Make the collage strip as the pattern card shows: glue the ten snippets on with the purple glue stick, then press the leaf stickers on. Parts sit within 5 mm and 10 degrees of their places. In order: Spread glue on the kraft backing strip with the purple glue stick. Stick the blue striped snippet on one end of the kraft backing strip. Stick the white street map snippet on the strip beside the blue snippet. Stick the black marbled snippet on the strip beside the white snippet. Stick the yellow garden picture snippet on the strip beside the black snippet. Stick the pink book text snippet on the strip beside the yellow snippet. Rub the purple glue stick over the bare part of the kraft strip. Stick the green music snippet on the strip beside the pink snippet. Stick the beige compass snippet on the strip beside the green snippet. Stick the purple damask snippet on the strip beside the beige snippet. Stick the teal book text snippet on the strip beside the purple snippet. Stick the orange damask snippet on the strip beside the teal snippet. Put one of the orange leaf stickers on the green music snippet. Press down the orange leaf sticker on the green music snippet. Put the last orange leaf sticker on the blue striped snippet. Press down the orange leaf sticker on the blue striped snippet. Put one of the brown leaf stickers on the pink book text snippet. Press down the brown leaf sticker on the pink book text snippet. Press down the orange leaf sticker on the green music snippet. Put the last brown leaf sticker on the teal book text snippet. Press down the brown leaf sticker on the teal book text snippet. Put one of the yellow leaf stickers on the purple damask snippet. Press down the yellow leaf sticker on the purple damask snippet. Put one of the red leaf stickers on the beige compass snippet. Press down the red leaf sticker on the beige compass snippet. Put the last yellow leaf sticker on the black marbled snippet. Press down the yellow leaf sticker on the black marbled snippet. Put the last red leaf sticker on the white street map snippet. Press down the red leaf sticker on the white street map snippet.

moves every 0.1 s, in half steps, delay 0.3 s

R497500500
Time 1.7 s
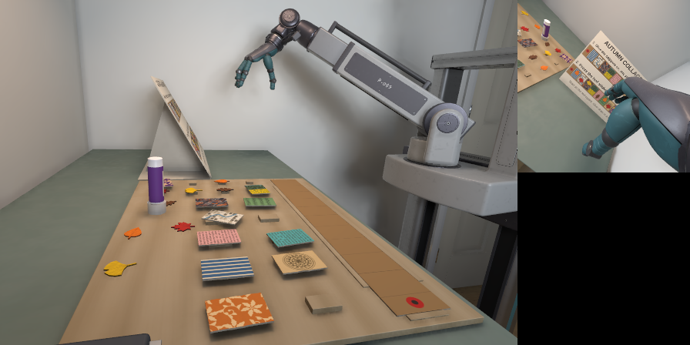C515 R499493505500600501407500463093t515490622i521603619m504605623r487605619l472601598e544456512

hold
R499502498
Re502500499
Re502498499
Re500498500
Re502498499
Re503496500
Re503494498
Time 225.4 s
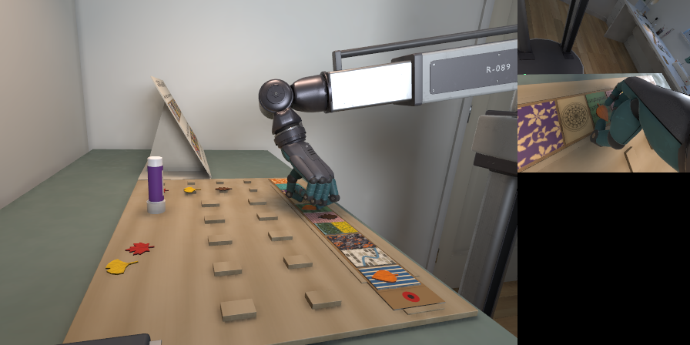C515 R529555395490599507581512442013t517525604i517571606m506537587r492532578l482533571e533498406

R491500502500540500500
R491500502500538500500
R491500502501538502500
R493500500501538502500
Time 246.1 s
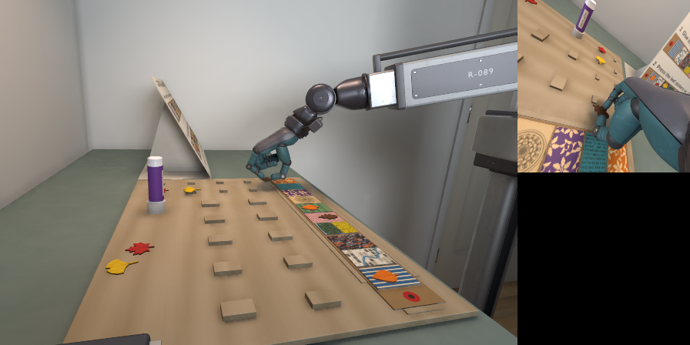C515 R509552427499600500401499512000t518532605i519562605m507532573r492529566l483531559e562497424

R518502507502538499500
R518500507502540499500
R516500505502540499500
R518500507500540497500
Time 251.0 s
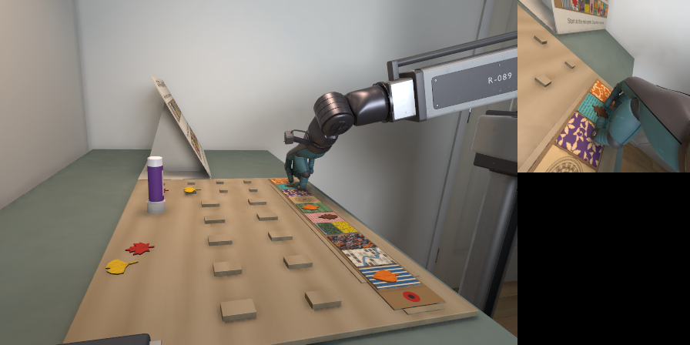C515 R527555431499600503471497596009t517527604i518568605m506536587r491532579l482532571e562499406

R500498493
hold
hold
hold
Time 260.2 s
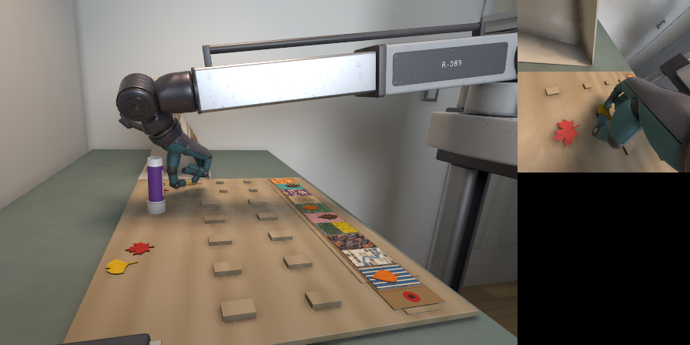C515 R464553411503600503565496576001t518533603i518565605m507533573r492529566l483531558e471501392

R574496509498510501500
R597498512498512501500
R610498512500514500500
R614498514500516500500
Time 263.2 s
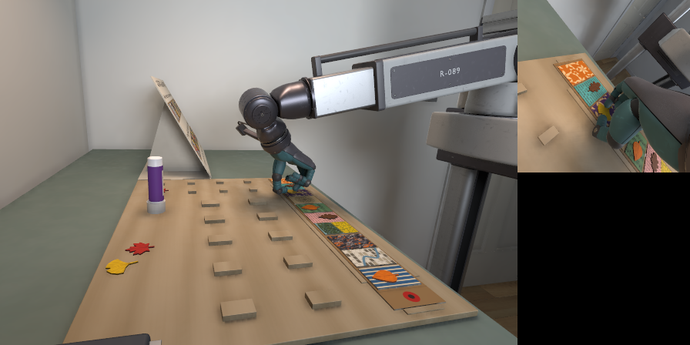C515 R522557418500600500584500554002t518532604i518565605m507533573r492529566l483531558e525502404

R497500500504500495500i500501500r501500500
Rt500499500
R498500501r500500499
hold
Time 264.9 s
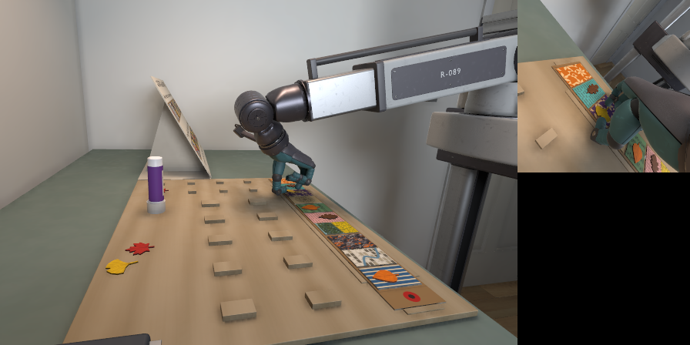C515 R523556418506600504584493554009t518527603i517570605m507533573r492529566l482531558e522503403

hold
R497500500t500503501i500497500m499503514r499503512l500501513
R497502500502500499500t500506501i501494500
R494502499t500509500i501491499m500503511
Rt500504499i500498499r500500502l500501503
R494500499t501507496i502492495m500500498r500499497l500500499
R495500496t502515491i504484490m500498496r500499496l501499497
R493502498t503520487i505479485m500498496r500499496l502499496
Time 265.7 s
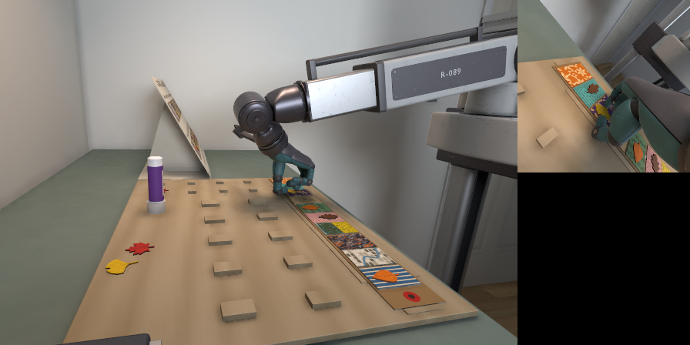C515 R522556418507600505584492554000t518534604i518563605m506536586r491532579l482532570e521503403

R493502498t502518489i503485490m500498496r500499496l502499496
Rt502516491i502490495m500498496r500499496l502500496
R496500498t501511494i501492497m500499496r500499496l501499496
R496500498t500506496i500495499m500499496r500499496l501499496
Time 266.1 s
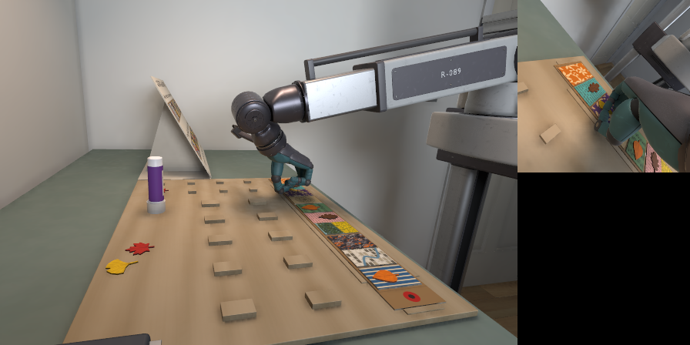C515 R521557418507600505584492554000t519542600i521552597m506534582r491531576l483531566e520504402

Rt500501498i500498500m500499496r500499496l500499496
Rt499495502i499505503m500501503r500501503l499503509
Rt500494502i499506503r500501504l498503508
Rl499502509
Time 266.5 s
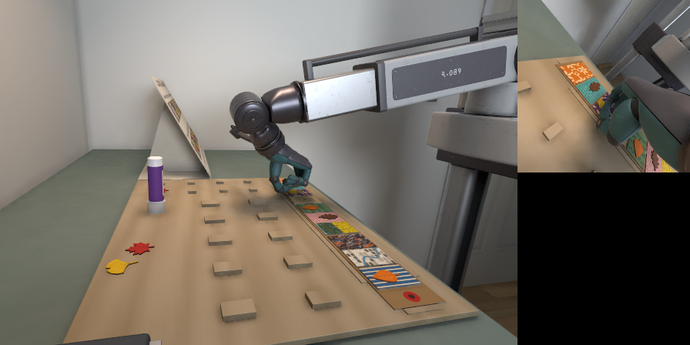C515 R521557417507600505584492554000t518543602i520553600m507533577r492529571l484530561e520504402

Rm500501503r500501503
Rm500501503l500501502
R498498501498498501500t500498500i500503501m500501503l500501502
R500494503495496506500t500494500i499506501m500501503
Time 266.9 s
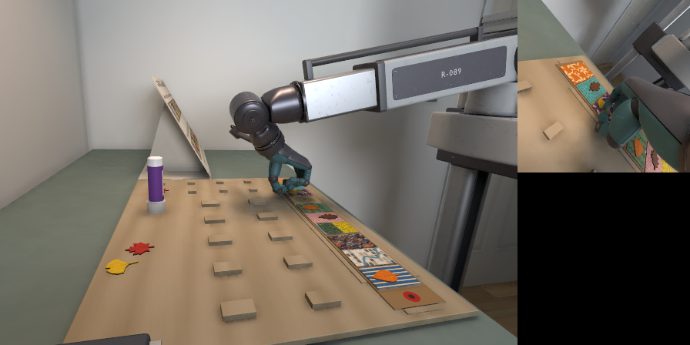C515 R521557417507600505584492554000t518538604i519558603m507534581r492530575l482532568e520504402

R502490506490488513500t500491501i499508501m500501503
R504490509486476518500t500492500i499507501m500501502
R507494510483468520500m500501502
R509496508483464520500
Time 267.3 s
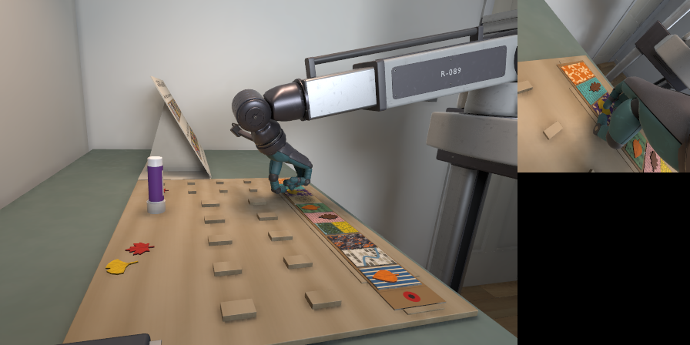C515 R521556418502600501582498557003t518532604i518564604m507535585r492531578l482532570e523501403

R509496508485468516500
R504498505492482509500
hold
hold
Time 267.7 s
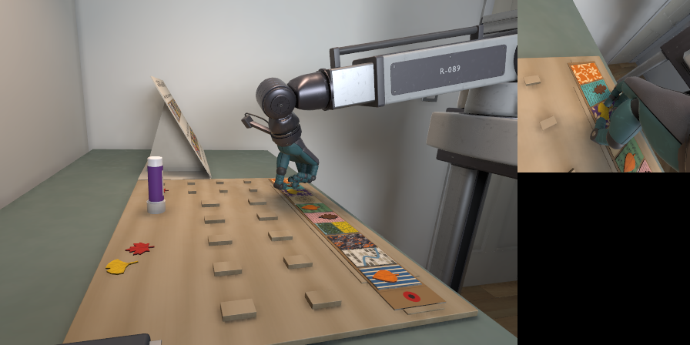C515 R522555419491599490567514573009t518527604i518568605m507536587r492531578l482532570e533497406

hold
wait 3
R503502500500494500500
R507506500498490501500
R506508501498492501500
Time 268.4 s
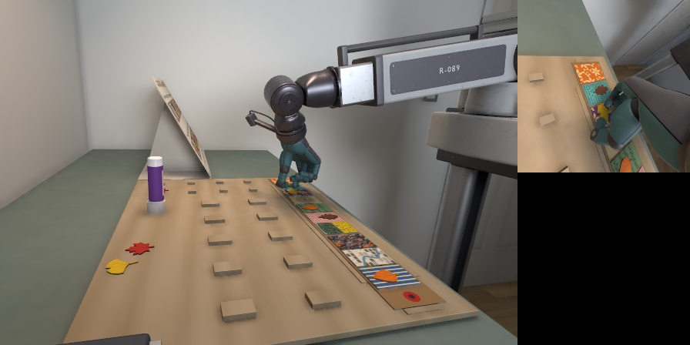C515 R522554419489599487563517575010t518527604i518568605m507536587r492531578l482532570e537496407

R502506499
R495504496
R492502493
R493502490
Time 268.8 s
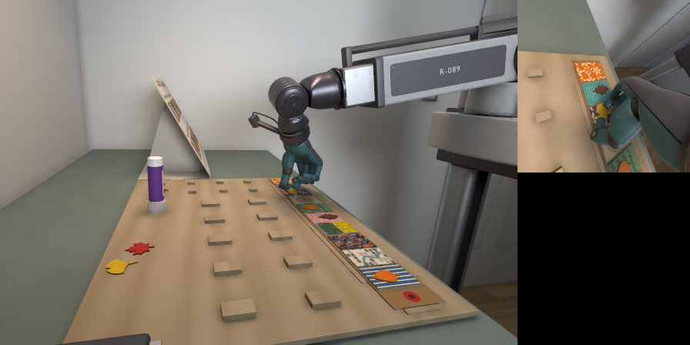C515 R523556419489598486559518578010t518527604i518568605m507536587r492531578l482532570e539496407

R492500489
R494500492
hold
R500498503
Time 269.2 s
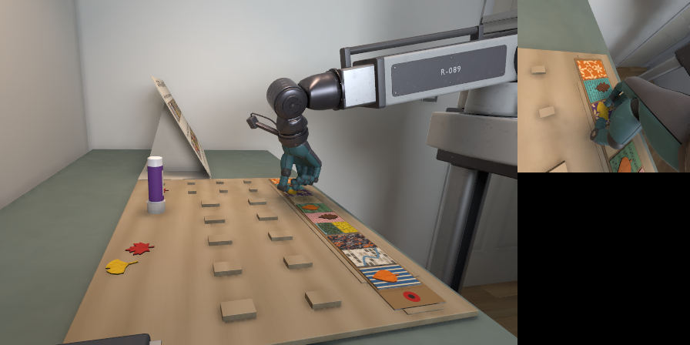C515 R522556417489598486560518578010t518527604i518568605m507536587r492531578l482532570e538497405

R500492503
R499488498502500499500
R494488492503500498500
R492492486503500498500
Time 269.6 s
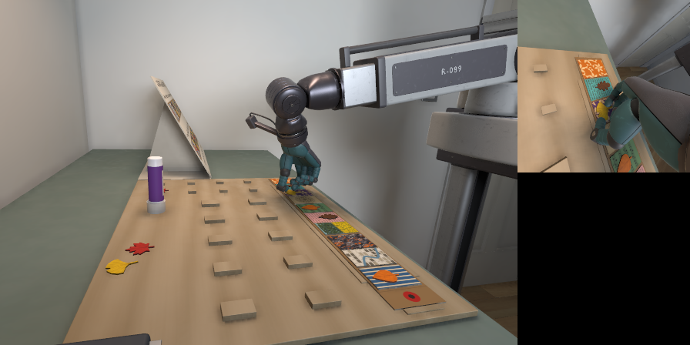C515 R522555417489598486560518578010t518527604i518568605m507536587r492531578l482532570e537496405

R491498482
hold
hold
hold
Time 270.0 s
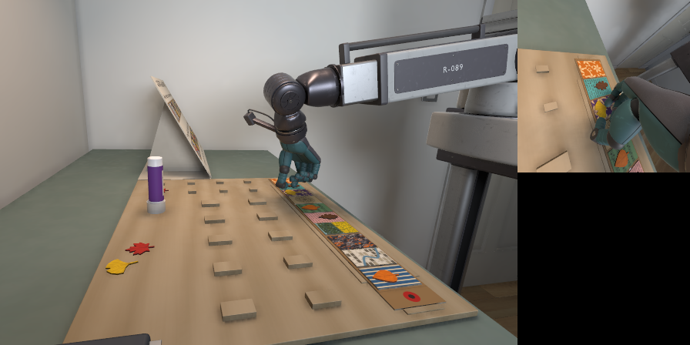C515 R521553415490599488560516579010t518527604i518568605m507536587r492531578l482532570e536495402

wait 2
R496508498
R494516499
R494518499
R497514500
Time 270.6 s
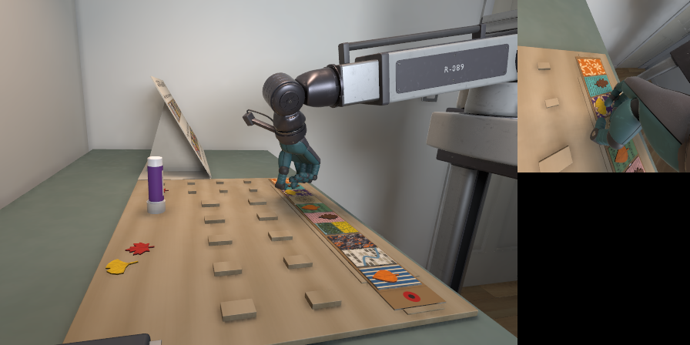C515 R521554414490599487560516579010t518527604i518568605m507536587r492531578l482532570e536496402

R497510500i499501501
hold
hold
Ri499503503
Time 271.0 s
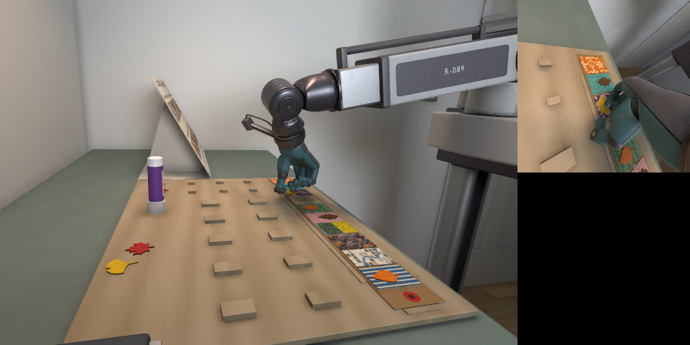C515 R521556414490599488560515579009t518527604i518567603m507536587r492531578l482532570e535498402

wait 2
R496498498t499496500i498508503
R496486498t499493501i498513503
R489478498500496500500t499493502i498514502
R479476499502490499500i499507500
R456484495503482498500i500499499
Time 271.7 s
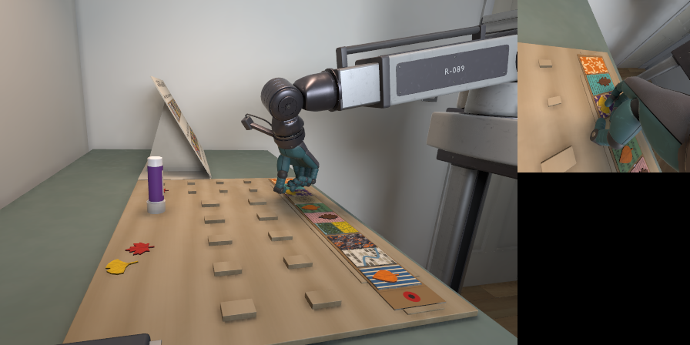C515 R520555414490599488560516579016t517524604i517573606m507536587r492531578l482532570e535496402

R434494495503474498500i501496499
R412500494505468496500
R401500492508462497500
R394500490509458498500
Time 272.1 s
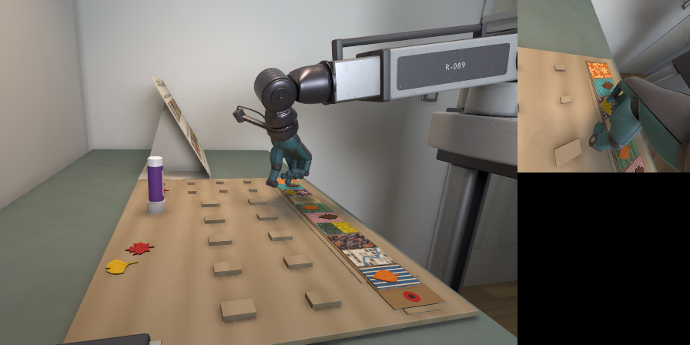C515 R512551413493599488550513585022t517519606i516578606m507536587r492531578l482532570e528494399

R392500489507458500500
R392500489507458500500
R392500489508456501500
R392500489508456501500
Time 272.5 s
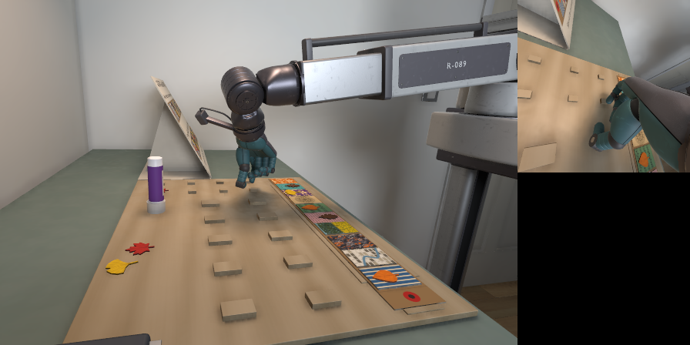C515 R491551411499600492525508597022t517519606i517577606m507536587r492531578l482532570e512496394

R392502489510456503500
R397502490508458504500
R403502491508460504500
R417502493507466502500
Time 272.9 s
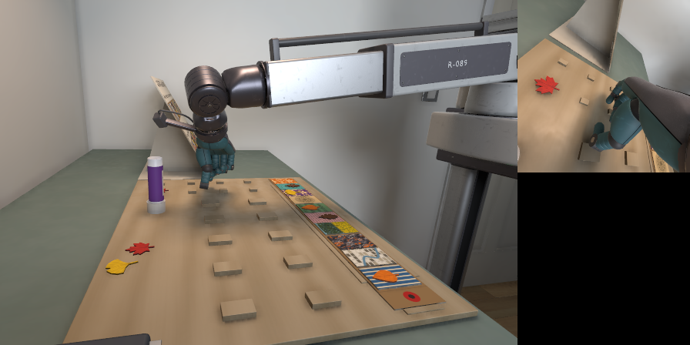C515 R469551409501600498494502600022t517519606i517577606m507536587r492531578l482532570e498497389

R431506495505472504500
R452514496504480505500
R473520498502488503500
R489516498
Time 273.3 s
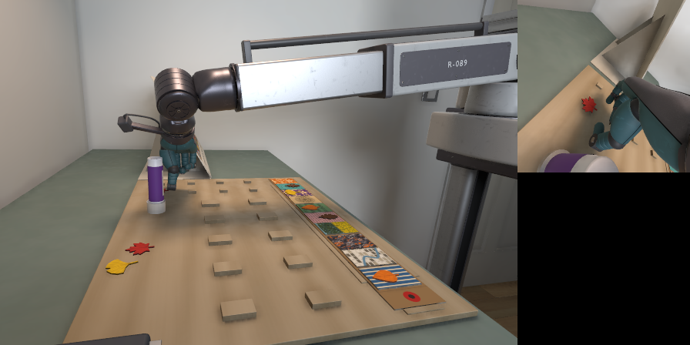C515 R452552407500600504470497595022t517519606i517577606m507536587r492531578l482532570e487499387

hold
hold
hold
hold
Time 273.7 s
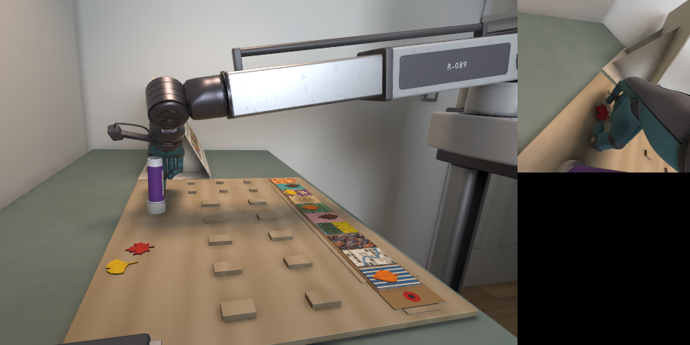C515 R448555407499600505465495594022t517519606i517577606m507536587r492531578l482532570e486502386

hold
hold
R500500500
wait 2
R500506503t500503499i500496500
R499510506500498500500t500504498i500495500
R499510506i500495499
Rt501504499i501495500
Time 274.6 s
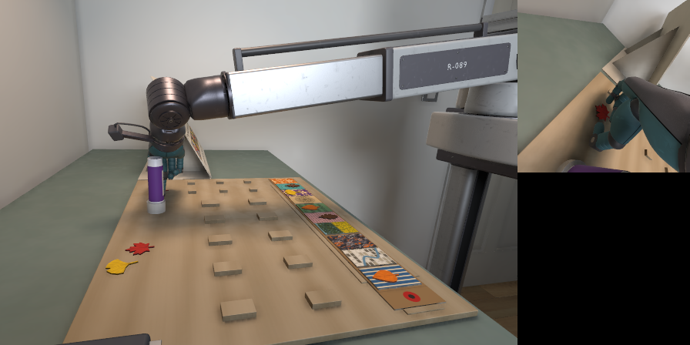C515 R448555407498600505465495594022t517519606i517577606m507536587r492531578l482532570e486502386

Rt501504500i501495500
Rt501504500i501495500
Ri500495500
Rt499498500i500495499
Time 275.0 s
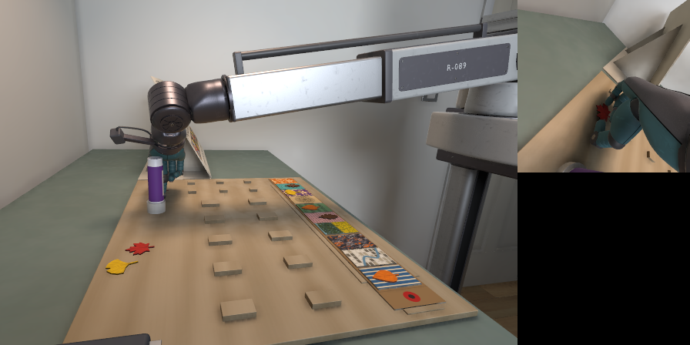C515 R448556408498600505464495593014t517524604i517570605m507536587r492531578l482532570e486503387

Rt499499499i500498499
Rt500503499i501497498m500499497r500499497l501500498
Rt501505498i501497498m500498496r500499496l501499496
Rt501505498i501496498m500498496r500499496l502499496
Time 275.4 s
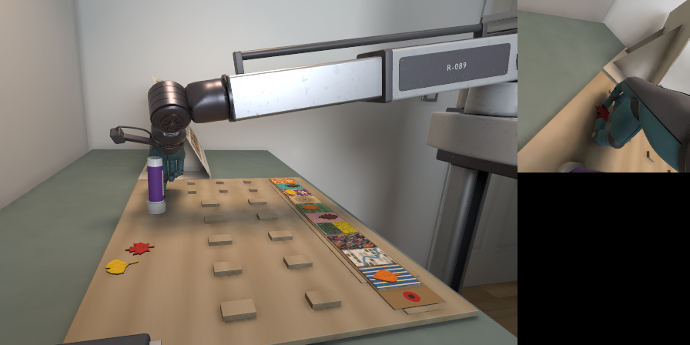C515 R448556408498600505464495593011t517525604i518566606m507536587r492531578l482532570e486503387

R498500501t500504499i501495498m500498496r500499496l501499496
R498498501m500498496r500499496l501499496
R498496501m500498496r500499496l501499496
R500492500m500499496r500499496l501500496
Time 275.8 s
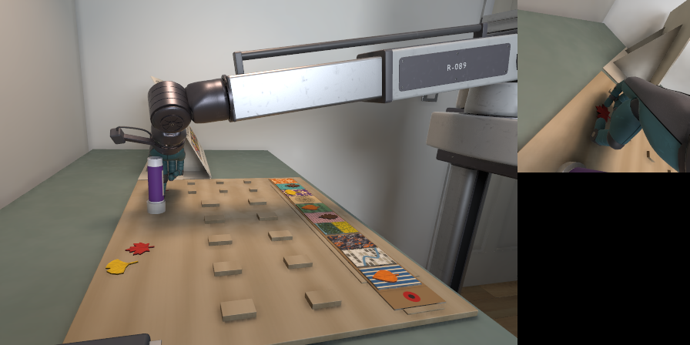C515 R448556408498600505464495593009t518526604i518568605m507534583r492530575l483531566e486503387

R500490500i500494498m500499496r500499496
R500486500
R498486501m500500497r500500496l500500499
hold
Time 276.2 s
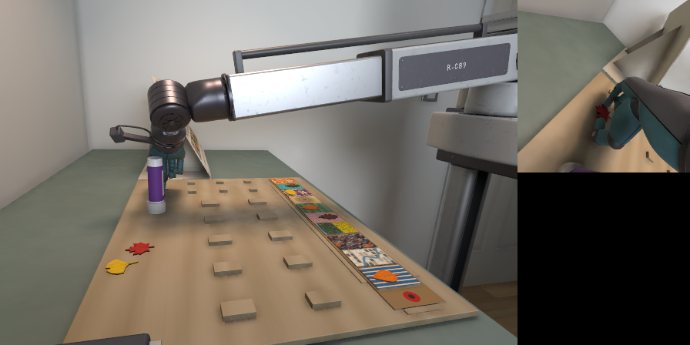C515 R448555408498600505464495593008t518526605i518567605m507532578r492529570l483531561e486502387

hold
Rm500501498r500500497l501500500
hold
hold
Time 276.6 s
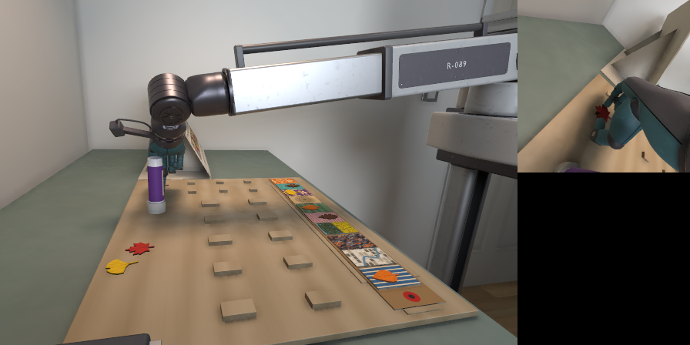C515 R448553408498600505464495593008t518526605i517567606m507532574r492529567l483531559e486501387

R510494500500488500500
R522488499498476501500
R532490499498468501500
R533496500500464500500
R536500501500462500500
R536500501499462498500
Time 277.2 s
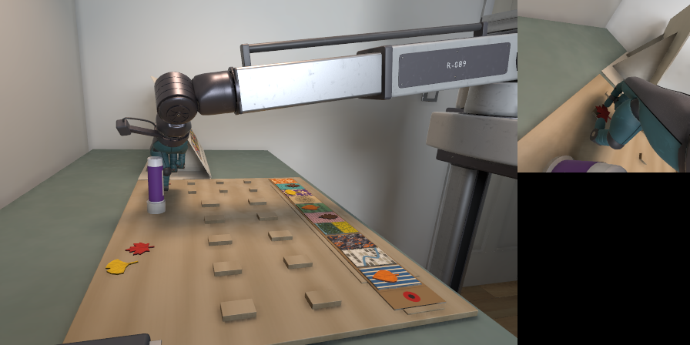C515 R451551407498600504454495589008t518526605i517567606m507533573r492529566l483531559e494499389

R536500501499462498500
R534500502498462501500
R534500502498464501500
R536500501500464500500
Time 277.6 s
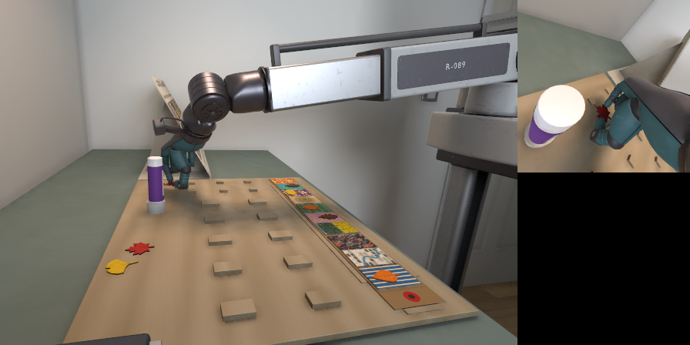C515 R458551407497600503432496573008t518526605i517567606m507533573r492529566l483531559e507498395

R534500499499462498500
R534500499499462498500
R534500502497462500500
R534500502498462501500
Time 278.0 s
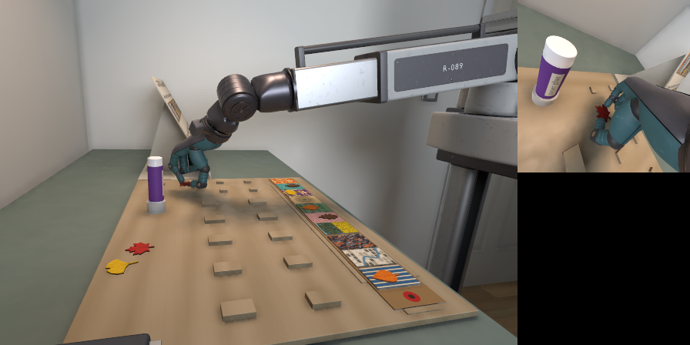C515 R466551407496600503415496552008t518526605i517567606m507533573r492529566l483531559e518498401

R534500499500462500500
R534500499499462498500
R533500500499462498500t498503498i501494497r499501498
R534500502499464498500
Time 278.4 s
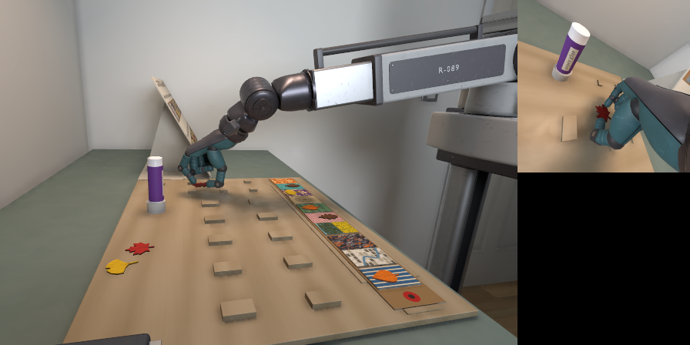C515 R473551407496600501404496527008t518526605i517567606m507533573r492529566l483531559e528498408

R534502502499464498500
R534502499499462498500
R533500500499462498500
R534500499499462498500
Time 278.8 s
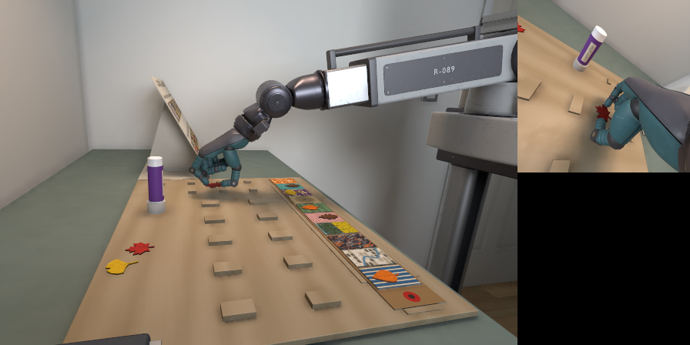C515 R481551408497600500400497500008t517527604i517568606m507533573r492529566l483531558e535497415

R536502501500462500500
R534502502500462500500
R533500500499462498500
R533500500499460498500
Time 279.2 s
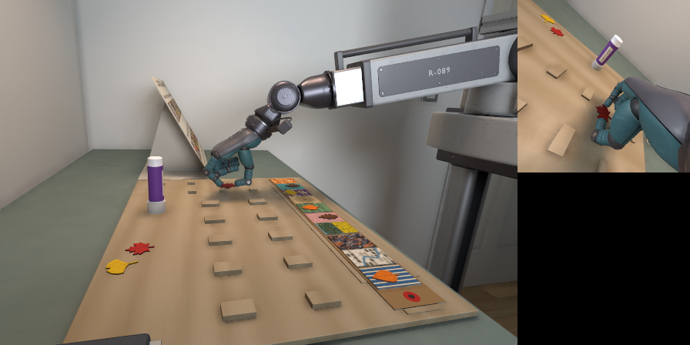C515 R488551407497600499404497473008t517527604i517568606m507533573r492529566l483531558e540497421

R534500499500460497500
R533500500500462497500
R533500500499462498500
R533500500500462500500
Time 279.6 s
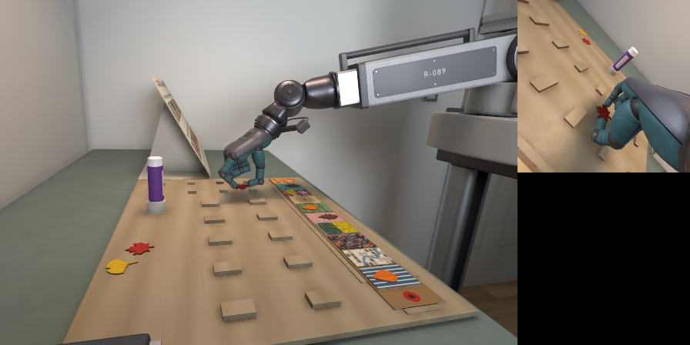C515 R495551408497600499415497448008t517527604i517568606m507533573r492529566l483531558e543497427

R534500499502462499500
R534500499500462497500
R533502500500462497500
R533502500500462497500
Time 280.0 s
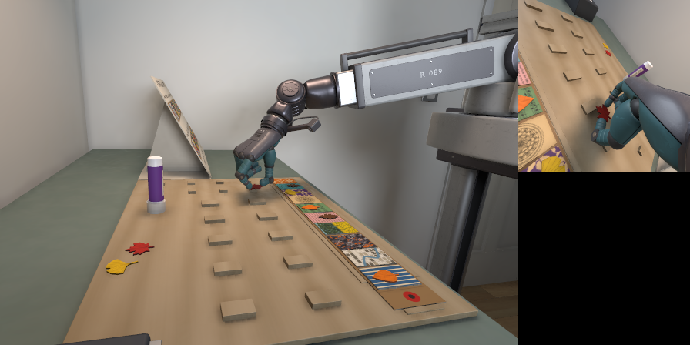C515 R503551407498600499432497427008t517527604i517568606m507533573r492529566l483531558e544496430

R533500500500462497500
R533500500500462497500
R534502499502462499500
R534502499502462499500
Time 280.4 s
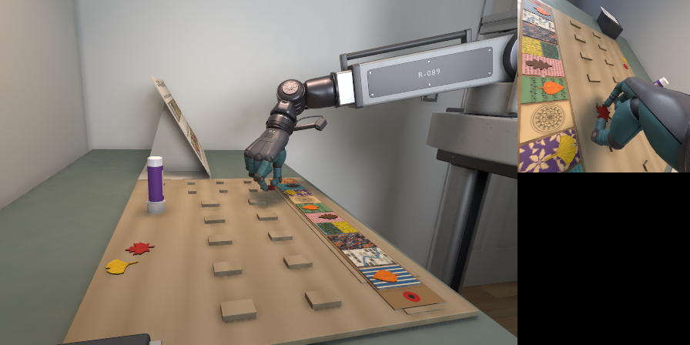C515 R510551407499600499454498411008t517527604i517568606m507533573r492529566l483531558e544496433

R533500500500462497500
R533500500500462497500
R533502500502462499500
R534502499502462499500
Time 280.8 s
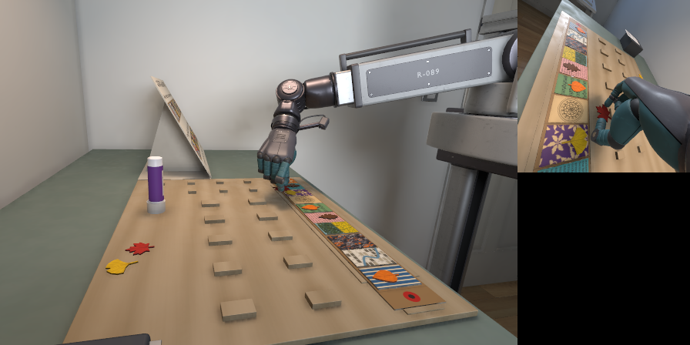C515 R518551407499600499480499402008t517527604i517568606m507533573r492529566l483531558e544496434

R533500500500462497500
R533502500500462497500
R527510499502468499500
R522516499502476499500
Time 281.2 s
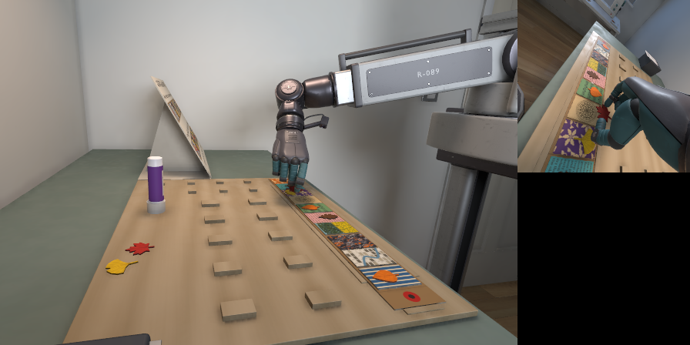C515 R525551407499600499507499400008t517527604i517568606m507533573r492529566l483531558e543496433

R512512499502486499500
R503506500
Rt500503499i501493497
R497500500499500498500
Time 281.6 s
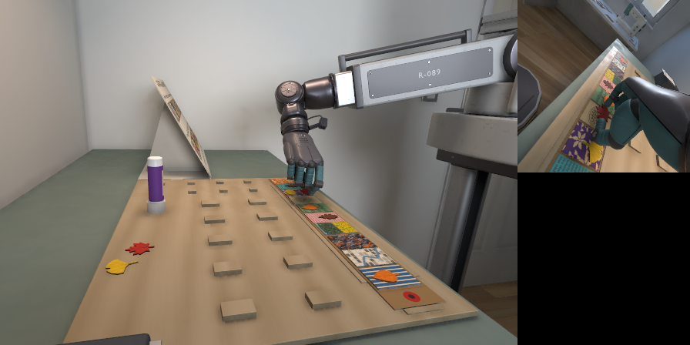C515 R531553407499600500528500404008t517527604i517568606m507533573r492529566l483531558e543498432

hold
hold
hold
R500510503
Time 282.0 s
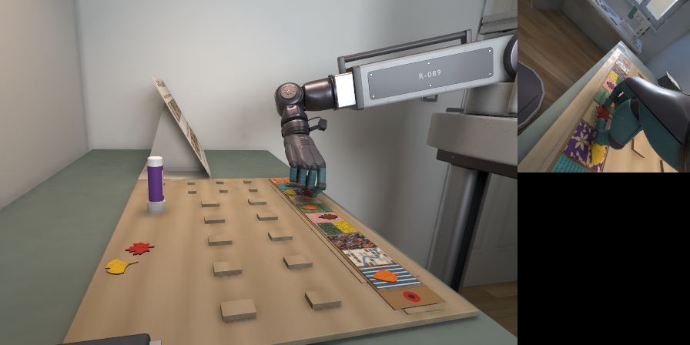C515 R531554407500600500529500404008t517527604i517567606m507533573r492529566l483531558e543498432

R499518506
R498518504
R497512500
R499506498
hold
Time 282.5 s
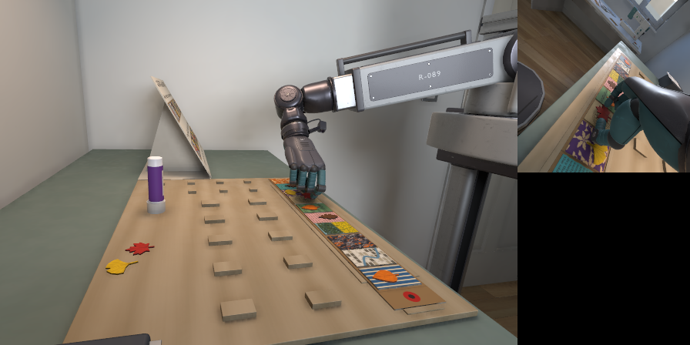C515 R531556408500600500529500404008t517527604i517567606m507533573r492529566l483531558e543500432

hold
R497502500t500502499i501497498r500500499
R497502500500498500500t501500500i500499500r500500499l500500499
R497500500493498498500t500499500i500501500r499500500l499500500
R497498500488500497500r499500500l500500501
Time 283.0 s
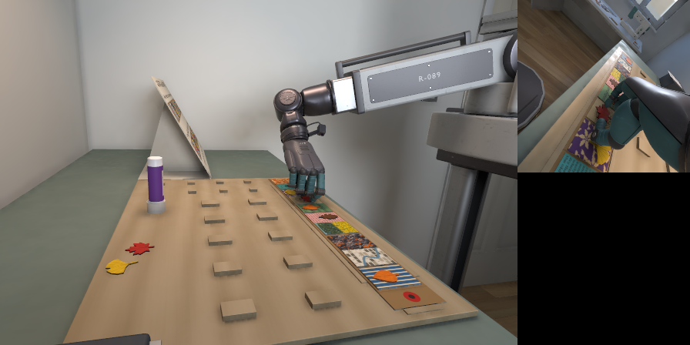C515 R531557408500600500529500404009t517526604i518567605m507533573r492529566l483531558e543501432

R497498500490500497500t499498500i499502500r500500501l501500501
R498500501496500498500i500502500r501500500l501500500
Rm500500502r500500501l501500501
Rt500501500i500501500m500501506r500500503l500500502
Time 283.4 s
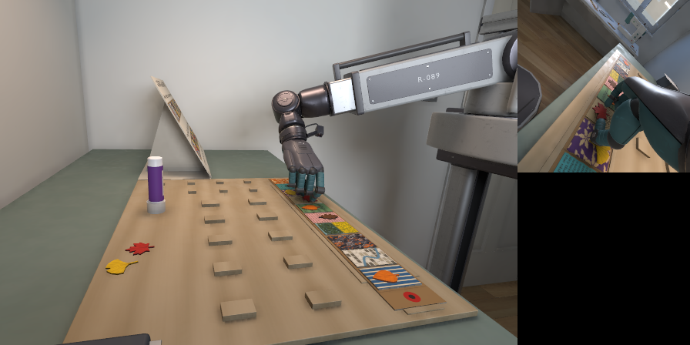C515 R531557408502600494530494405010t517525605i517569606m507533573r492529567l482531559e542502434

Rl500501504
R499500498500498500500t500499500i499502500r500500503l500500502
R502500499497488500500t500498500r500501502l500500502
R504500499497476500500i500502500l500500502
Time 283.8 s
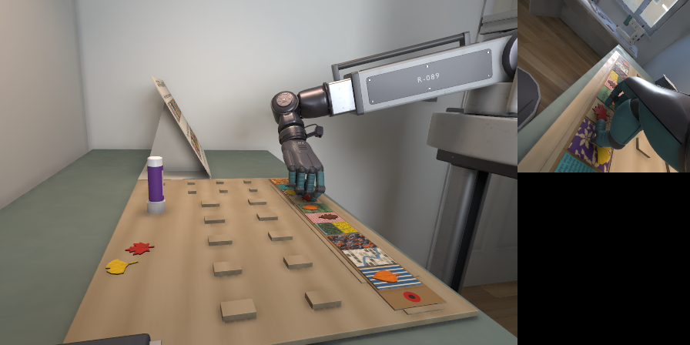C515 R531557408502600494530493405012t517525605i517570606m507534578r492529569l482531560e541502434

R504500502499470498500
R502500503500468500500t500499500
R501500502500474500500
R501500502500482500500
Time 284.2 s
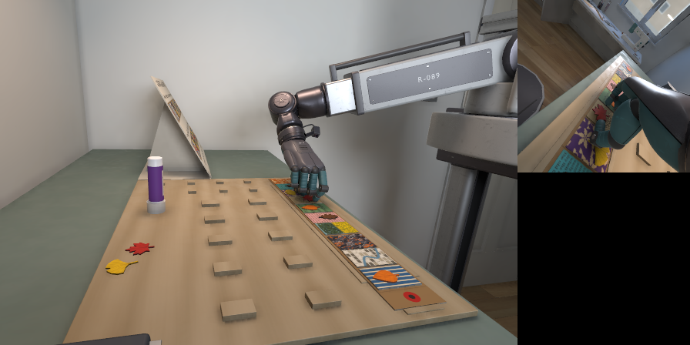C515 R532556408503600493543492410015t517523605i517572606m507534579r492530571l482531563e539502433

R500500500499490498500
hold
hold
R498502501
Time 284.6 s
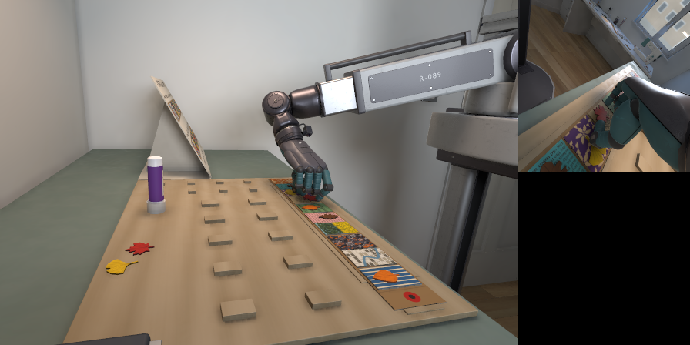C515 R532556408504600493555492417015t517523604i517573606m507534579r492530571l482531563e536502432

hold
hold
hold
R494500499500514500500
